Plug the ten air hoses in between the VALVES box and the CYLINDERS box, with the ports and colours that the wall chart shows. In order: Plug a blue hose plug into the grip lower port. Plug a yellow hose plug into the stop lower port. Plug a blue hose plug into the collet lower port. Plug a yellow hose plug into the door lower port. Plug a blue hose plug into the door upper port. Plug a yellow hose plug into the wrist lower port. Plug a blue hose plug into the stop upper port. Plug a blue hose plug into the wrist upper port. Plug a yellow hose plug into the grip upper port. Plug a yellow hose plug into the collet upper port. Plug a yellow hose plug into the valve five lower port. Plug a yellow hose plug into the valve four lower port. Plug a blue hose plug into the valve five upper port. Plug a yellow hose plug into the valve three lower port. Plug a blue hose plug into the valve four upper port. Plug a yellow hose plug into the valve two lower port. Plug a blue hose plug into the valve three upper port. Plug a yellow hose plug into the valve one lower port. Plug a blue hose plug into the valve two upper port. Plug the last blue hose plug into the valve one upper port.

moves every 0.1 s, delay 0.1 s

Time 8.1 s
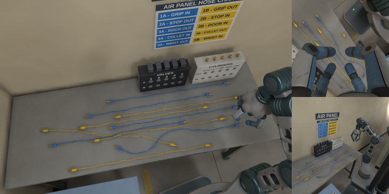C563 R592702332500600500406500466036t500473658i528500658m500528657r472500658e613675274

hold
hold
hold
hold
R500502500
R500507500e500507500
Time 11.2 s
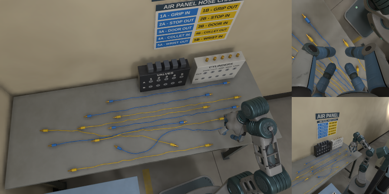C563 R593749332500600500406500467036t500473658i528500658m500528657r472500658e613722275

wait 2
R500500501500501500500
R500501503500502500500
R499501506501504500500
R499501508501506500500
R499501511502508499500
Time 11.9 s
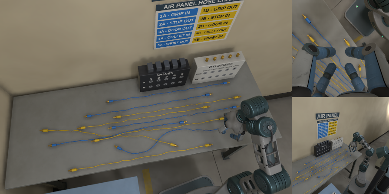C563 R592749334500600501404500472036t500473658i528500658m500528657r472500658e612722276

R499502514502510499500e492500506
R498502517502512499500e490500508
R497502519503514500500e490500509
R498502520504516500500e490500510
R498503523504518500500e489500512
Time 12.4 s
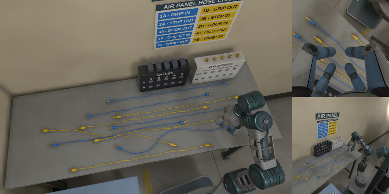C563 R592750343501600505400501496036t500473658i528500658m500528657r472500658e608722281

R497503525504519500500e487500514
R497503526504521500500e486500514
R496503526505522500500e485500514
R496504528505524501500e484500514
R495504528506525502500e483500514
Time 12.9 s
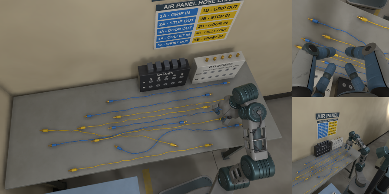C563 R590752358504599511406499535036t500473658i528500658m500528657r472500658e600722289

R495504528506526502500e482500514
R494504527506527503500e481501514
R494504527506528504500e480501513
R494504526507529504500e479500513
R494504524507530505500e479500512
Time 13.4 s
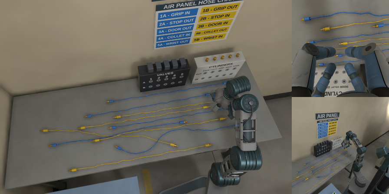C563 R587754373505598520436488576036t500473658i528500658m500528657r472500658e590723296

R493504522507531506500e478501510
R493504521507531507500e478501509
R493504519507531508500e478501508
R493504516507531509500
R493504513506531510500
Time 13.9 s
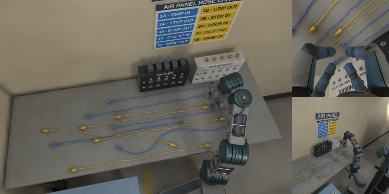C563 R583757383505596528490473596036t500473658i528500658m500528657r472500658e579723301

R494504510506532510500e479501503
R495504508506532511500e479501502
R494504505506531512500e481501499
R496504502506530513500e482502497
R496505500505530513500e483502495
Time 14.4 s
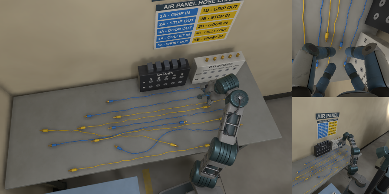C563 R580759388503593536549467581036t500473658i528500658m500528657r472500658e569724302

R496505497504530514500e485502493
R498505495504529514500e487502492
R501504494505528515500e489502491
R502503494505527515500e492502490
R506503494505525516500e495502489
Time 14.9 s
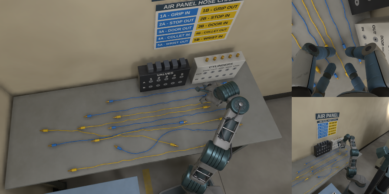C563 R579762385499590543589482541036t500473658i528500658m500528657r472500658e562725297

R509502495506524516500e497502489
R511500495507522517500e499503489
R512499495508521517500e500500488
R514498495508519517500e502502488
R514496495508518517500e502500489
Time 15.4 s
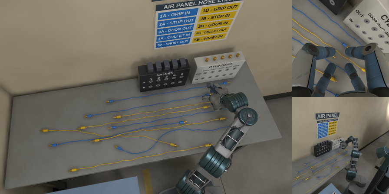C563 R585762383492582557600509502036t500473658i528500658m500528657r472500658e562726291

R514495494508516517500e503500489
R514494494507515516500e503501490
R513494493507513514500e503502490
R512494493506512513500e502501491
R510494493505511512500e502501491
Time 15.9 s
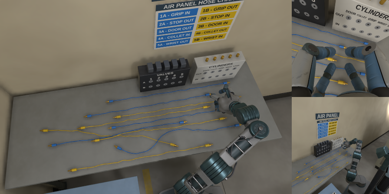C563 R591758380487570570590538479036t500473658i528500658m500528657r472500658e563726285

R508494493505509511500e502501492
R507495493505507509500
R507496495504506508500
R505496496502505506500
R504497497501503504500
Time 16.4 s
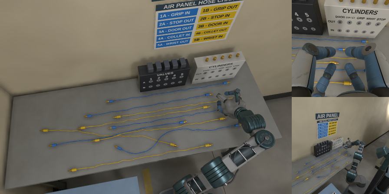C563 R595755377486563577579554471036t500473658i528500658m500528657r472500658e563726282

R503499498501501503500
hold
R500500500
hold
hold
R504503509499501499500t500504500i496500500m500496500r504500500
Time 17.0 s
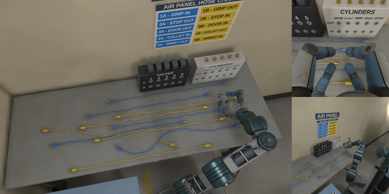C563 R596755377485562577577556470036t500473658i528500658m500528657r472500658e564726282

R509507520498501499500t500505500i495500500m500495500r505500500
R512517532497500499500t500506500i495500500m500495500r505500500
R514525541496500499500t500506500i495500500m500495500r505500500e522515529
R513531546495500499500t500506500i495500500m500495500r505500500
R513533548495500499500t500506500i495500500m500495500r505500500
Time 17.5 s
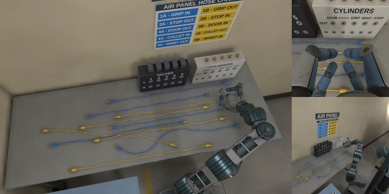C563 R601763391486566574578553467023t500480658i522500658m500522658r478500658e573732295

R513535548496500499500t500506500i495500500m500495500r505500500
R512535547496501499500t500506500i495500500m500495500r505500500
R511536546496501498500t500506500i495500500m500495500r505500500
R510537545496501498500t500506500i495500500m500495500r505500500e516526539
R508535540496500499500t500506500i495500500m500495500r505500500e515526535
